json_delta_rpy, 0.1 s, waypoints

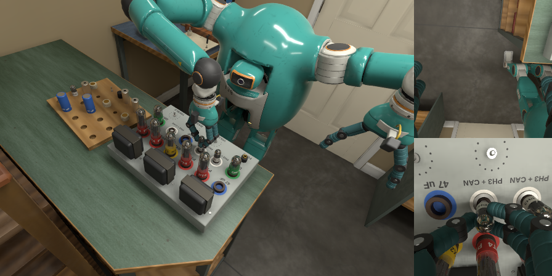R 406 26 108, -1 3 -100, 1 100 3, 9, tips 0 -14 145, 12 13 146, -12 11 146. L 342 401 273, 0 0 -100, 0 -100 0, 126, tips 0 75 145, 12 -74 147, -12 -74 147. Base. Camera 824 298 650, -59 -35 -73, -61 79 11

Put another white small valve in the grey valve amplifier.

{"right": {"position": {"x": 0.4, "y": 0.9, "z": -7.0}, "rotation": {"roll": 0.5, "pitch": -0.2, "yaw": 0.0}, "grip": 0.00, "thumb": {"thumb_x": 0.0, "thumb_y": 15.2, "thumb_z": -7.0}, "index": {"index_x": 0.0, "index_y": -16.6, "index_z": -7.7}, "middle": {"middle_x": 0.0, "middle_y": -10.8, "middle_z": -4.9}}, "left": {"position": {"x": 0.6, "y": -0.6, "z": -0.2}}, "base": {"forward": 0.1, "left": 0.1, "turn_left": 0.0}}
